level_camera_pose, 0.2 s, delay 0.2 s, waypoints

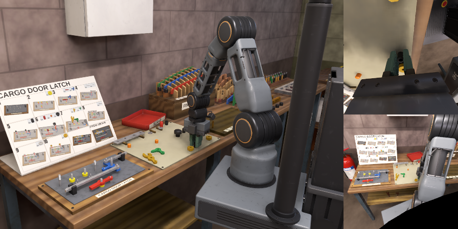R 118 541 1205, 0 100 1, 84 0 -54, 15. Base. Camera 562, 1 33 94, 100 -3 0
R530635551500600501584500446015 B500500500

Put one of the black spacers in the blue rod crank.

R529626551500600501584500446000
